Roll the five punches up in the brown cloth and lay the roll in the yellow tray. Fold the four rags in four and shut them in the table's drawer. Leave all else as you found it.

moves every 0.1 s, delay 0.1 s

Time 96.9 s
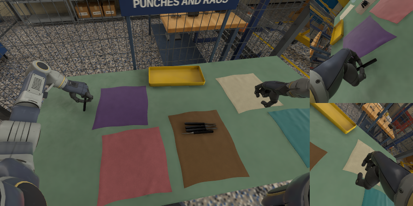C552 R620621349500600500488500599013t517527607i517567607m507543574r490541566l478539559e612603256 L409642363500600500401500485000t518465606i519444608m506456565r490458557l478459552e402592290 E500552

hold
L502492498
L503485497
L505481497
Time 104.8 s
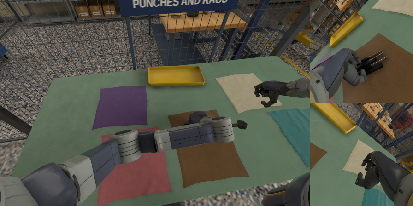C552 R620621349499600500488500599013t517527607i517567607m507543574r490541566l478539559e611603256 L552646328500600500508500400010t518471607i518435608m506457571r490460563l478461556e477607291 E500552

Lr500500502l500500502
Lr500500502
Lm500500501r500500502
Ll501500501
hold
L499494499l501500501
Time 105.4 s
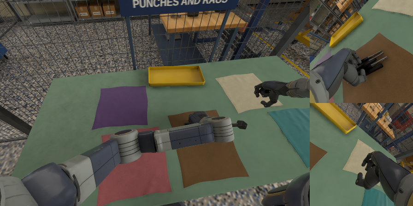C552 R620621349499600500488500599013t517527607i517567607m507543574r490541566l478539559e611603256 L552646328500600500508500400010t518471607i518435608m506456574r490460566l479461559e477607291 E500552

L499484499
L497473499
L494466500
L484467503500501500500
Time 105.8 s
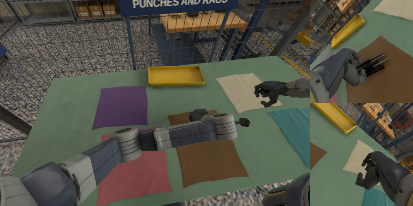C552 R620621349499600500488500599013t517527607i517567607m507543574r490541566l478539559e611603256 L551635328500600500508500400010t518471607i518435608m506456574r490460566l479461559e477605293 E500552

L469476507500503500500
L457485510500505500500e465509508
L452491511500505500500e459511504
L451494511500505500500e459513499
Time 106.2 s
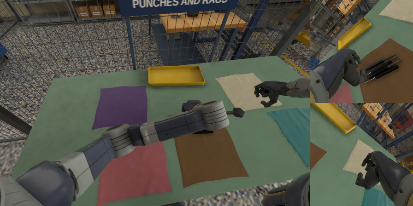C552 R619621349499600500488500599013t517527607i517567607m507543574r490541566l478539559e611602256 L537628331500600500503500400010t518471607i518435608m506456574r490460566l479461559e463608295 E500552

L451495511500505501500e461513495
L452495511500505501500e462512493
L452495511500505500500e463510490
L451495511500505500500
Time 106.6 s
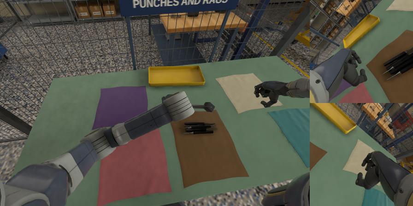C552 R620621349499600500488500599013t517527607i517567607m507543574r490541566l478539559e611603256 L514626337500600500494500400010t518471607i518435608m506456574r490460566l479461559e446614292 E500552

L451495511500505501500
L451495511500505501500
L451495511500505500500
L451495511500505500500e473504485
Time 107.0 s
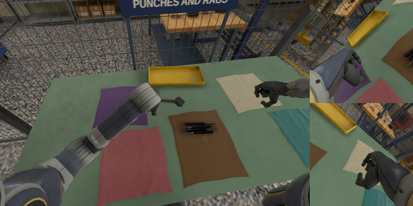C552 R620621349499600500488500599013t517527607i517567607m507543574r490541566l478539559e611603256 L495624342500600500487500401010t518471607i518435608m506456574r490460566l479461559e433618284 E500552

L452495511500505500500
L454495511500504500500
L458495510500504500500
L463496508500504500500
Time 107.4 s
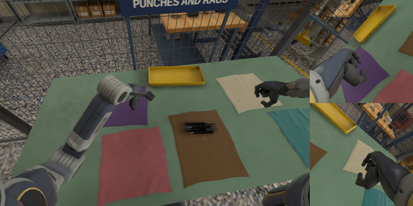C552 R620621349499600500488500599013t517527607i517567607m507543574r490541566l478539559e611603256 L475622347500600500481500402010t518471607i518435608m506456574r490460566l479461559e424619278 E500552

L470496506500503500500
L480497504
L490499501
hold
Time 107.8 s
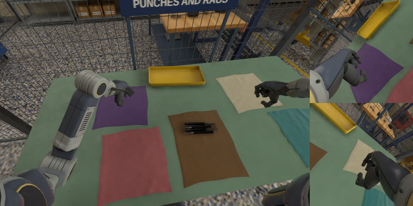C552 R620621349500600500488500599013t517527607i517567607m507543574r490541566l478539559e612603256 L464621349500600500477500403010t518471607i518435608m506456574r490460566l479461559e421619276 E500552

L500499499
L500499499
Lt500501501i499499502m500500501
L499500499t500507509i499491511m499499512r500500503l500501501
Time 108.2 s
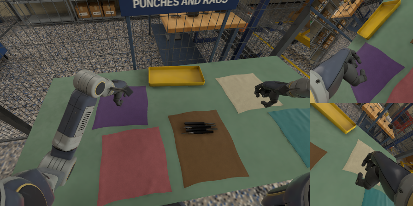C552 R620621349499600500488500599013t517527607i517567607m507543574r490541566l478539559e611603256 L464621349500600500477500403010t518471607i518435608m506456574r490460566l479461559e421619276 E500552

Lt501519516i500476517m498489532r500499525l501503514
Lt501532515i502468513m498461546r498474550l499492538
Lt500531508i504474505m498441537r496445551l495459547
Lt497522500m499449517r497444530l491434527
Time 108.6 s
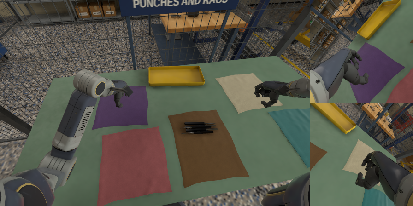C552 R620621349500600500488500599013t517527607i517567607m507543574r490541566l478539559e611603256 L464621349500600500477500403061t519496624i518405625m504434617r488450606l479461587e421619276 E500552

Lt497510498i502495499m500477502r500462506l492446505
Lt497504499i501496499m500491499r501483498l498472493
Lt499502500r501489498l501491496
Ll501496498
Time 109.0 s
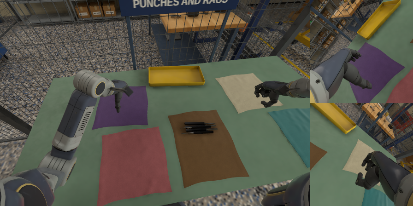C552 R620621349500600500488500599013t517527607i517567607m507543574r490541566l478539559e611603256 L464621349500600500477500403096t515512623i521395624m504396625r487398622l471398604e421619276 E500552

hold
Rt500499501i499502503m499500501
Rt501492509i499510512m499501513r500499505l500499501
Rt501480516i500525517m498517537r499503529l502497516
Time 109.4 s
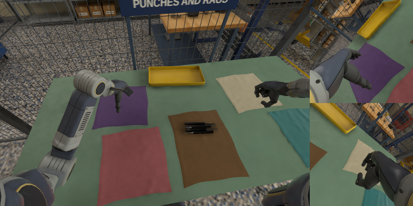C552 R620621349500600500488500599016t517525609i516570613m506543577r490540567l478539560e611603256 L464621349500600500477500403096t515512623i521394624m504394625r488393622l472395602e421619276 E500552

Rt499469515i501533512m498541547r497530551l499511540
Rt498471508i504527504m499555535r496562547l494545546
Rt499480501i503510500m500543515r498562525l492566525
Rt498491498i503504499m500525502r500536504l492552503
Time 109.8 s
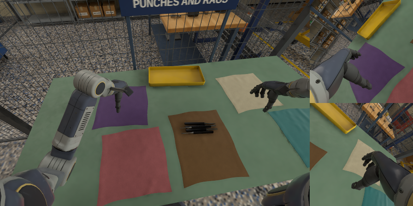C552 R620621349499600500488500599093t516491624i519604624m504595626r486593623l474578610e611603256 L464621349500600500477500403096t515512623i521394624m504394625r488393622l472395602e421619276 E500552

Rm500512500r501514498l499525493
Rl500508496
Rt500499500
B500499500
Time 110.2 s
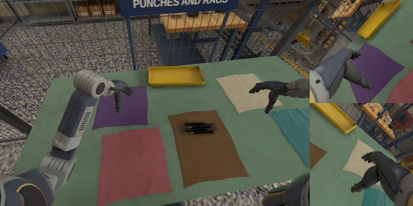C552 R620621349500600500488500599096t515488623i521606624m504606626r487607622l472604602e611603256 L464621349500600500477500403096t515512623i521394624m504394625r488393622l472395602e421619276 E500552

B498493502
B494483505
B489472508
B485461510
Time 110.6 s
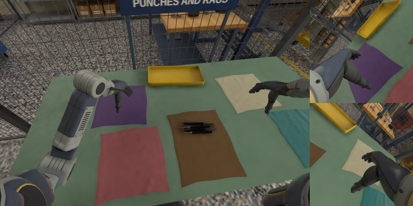C552 R621620349500600499488501599096t515488623i521606624m504606626r487607622l472605602e613602255 L465621349501600500477500403096t515512623i521394624m504394625r488393622l472395602e423619275 E500552

B483452513
B481446515
B479442516
B478440516
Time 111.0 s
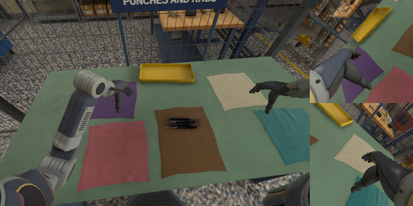C552 R620621349500600500488500599096t515488623i521606624m504606626r487607622l472605602e612603256 L464621349500600500477500403096t515512623i521394624m504394625r488393622l472395602e421619276 E500552

B479441517
B480443516
B481447514
B483454512
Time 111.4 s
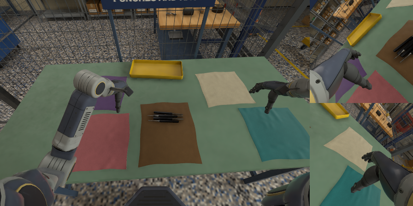C552 R620621350499600500488500599096t515488623i521606624m504606626r487607622l472605602e611603256 L464621350500600500477500403096t515512623i521394624m504394625r488393622l472395602e421619276 E500552

B486463511
B490473508
B494484504
hold
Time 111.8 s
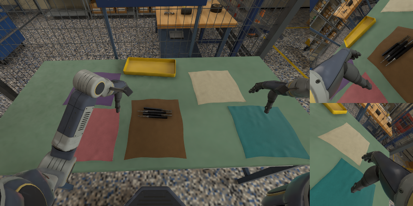C552 R619621350499600500488500599096t515488623i521606624m504606626r487607622l472605602e610603257 L463620350500600500477500403096t515512623i521394624m504394625r488393622l472395602e420619276 E500552

hold
hold
L500499499500501500500
hold
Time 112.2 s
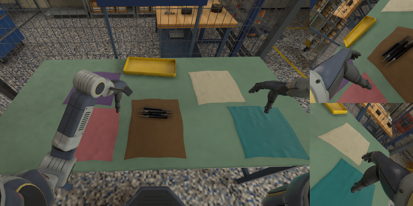C552 R620621349500600500488500599096t515488623i521606624m504606626r487607622l472605602e612602256 L464621349500600500476500403096t515512623i521394624m504394625r488393622l472395602e422619276 E500552

hold
hold
hold
hold
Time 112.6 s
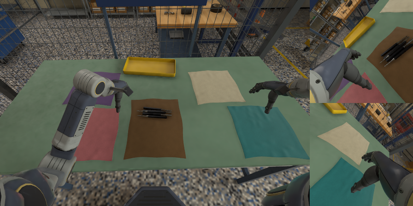C552 R620621349499600500488500599096t515488623i521606624m504606626r487607622l472605602e611603256 L464621349500600500476500403096t515512623i521394624m504394625r488393622l472395602e421618276 E500552

hold
hold
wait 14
R492500500t500505502i500490502m500495500r500495500l501496502 L501501500t500491501i500509501m500506500r500505500l500504502
R483500501500499500500t500512502i500483502m500488500r500488500l501491505 L502502502t500484501i500516501m500513500r500512500l501509505
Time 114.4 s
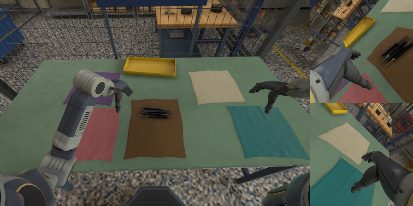C552 R620621349500600500488500599096t515488623i521606624m504606626r487607622l472605602e611603256 L464621350500600500476500403096t515512623i521394624m504394625r488393622l472396602e421619276 E500552

R476501503t500511501r500488500 L503503504t500485501i500514501m500513500r500512500
R472501504501499500500t500512500i500489500m500489500r500488500l500494503 L503503505t500488500i500512500m500512500r500511500l500506503
R468502504501498500500t500510500i500490500m500489500r500488500l500492503 L505504506501501500500t500487500i500512500m500512500r500512500l500508503
R465502504t500511500i500490500m500489500r500488500l500491503 L505505506t500487500i500511500m500512500r500512500l500509503
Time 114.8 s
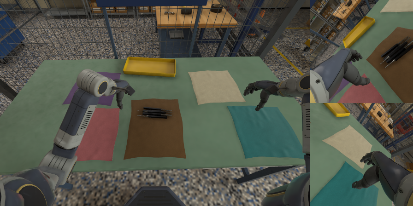C552 R609622351500600500487500599073t515502625i521587626m504592626r487591622l472595607e608606257 L466622352500600500476500403067t515494624i521413626m504410625r488408622l472405607e422618277 E500552

R462502505500498500500t500512500i500490500m500488500r500488500l500490502e494504507 L505505507501500499500t500488500i500512500m500512500r500512500l500510502
R461502506t500510500i500488500m500488500r500488500l500487500e495503508 L506505508501500499500t500490500i500511500m500512500r500512500l500513500
R461502506501498500500t500510500i500494500m500488500r500489500l500489500e493505509 L506505507t500493500i500505500m500510500r500511500l500511500
R461503505501498500500t500509500i500495500m500494500r500495500l500490499e492505510 L506505507501500500500t500498500i500504500m500505500r500505500l500510499
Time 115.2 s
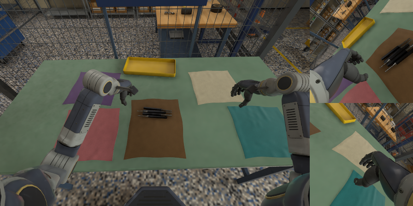C552 R591623354500600501484499599042t515517625i521572626m504575626r487574622l472578609e605608260 L469625356500600501475501403036t515478624i521428625m504427625r488426622l472422609e423618279 E500552

R461503505t500503500m500495500r500496500l500495500 L506505507t500498500m500503500r500504500l500505500
R460503505500498500500t500504500 L506505507t500498499i500504499m500501500
R460502506501498500500t500502499i500497499m500498499l500499500 L506505508501501500500t500499500i500501500m500501500
R461502506501498500500t500507499i500496499m500497499 L505505508t500497500i500502500
